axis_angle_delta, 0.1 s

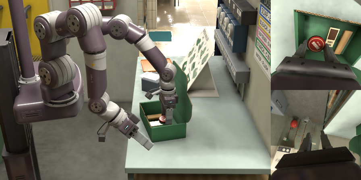R 335 -385 192, 67 -23 -70, 0 95 -31, 33. L 502 -54 76, -1 1 -100, 1 100 1, 56. Base. Camera 103 -1389 909, 17 88 -44, 98 -21 -3

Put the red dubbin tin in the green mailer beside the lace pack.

right position: 0.0 0.0 0.0
left position: 0.2 0.0 -3.4; rotation: -0.36 -0.93 0.10 0.5; gripper: 4.7
base: 0.0 0.0 0.0
